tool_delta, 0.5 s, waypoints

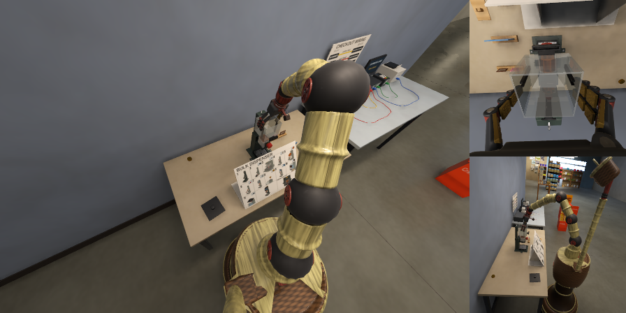R 202 652 702, -12 96 24, -88 1 -47, 109. Base. Camera 1718, 0 82 58, 100 0 0

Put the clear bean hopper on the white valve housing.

R500500501500500500491 B500500500
